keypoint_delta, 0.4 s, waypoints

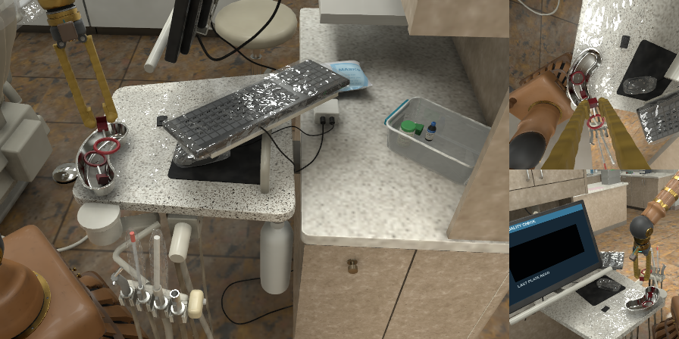R -365 737 908, 19 93 -30, 94 -8 35, 23. Camera 908, -1 71 70, 100 1 0

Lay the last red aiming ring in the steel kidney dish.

R445561499538501524493501509
